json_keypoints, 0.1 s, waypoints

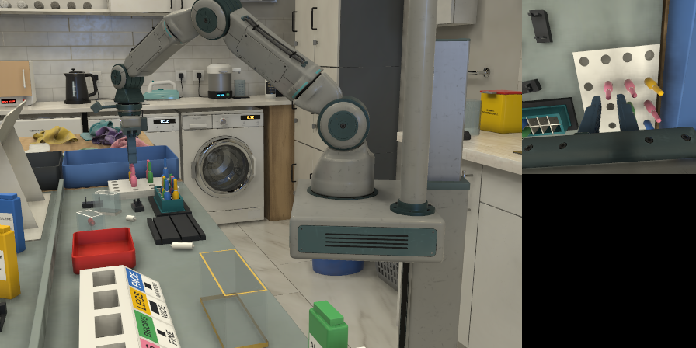R 632 -195 101, 0 -1 -100, 40 -92 1, 22. Base. Camera 110 1258 381, 11 -97 -21, -99 -11 -1
{"arm": {"points": [631.8, -193.9, 220.9, 623.8, -175.9, 100.7, 640.5, -214.0, 101.0]}, "base": [0.0, 0.0, 0.000]}

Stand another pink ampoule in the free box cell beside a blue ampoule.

{"arm": {"points": [632.1, -192.1, 198.9, 623.6, -173.9, 78.7, 640.2, -212.0, 79.0]}, "base": [0.0, 0.0, -0.001]}
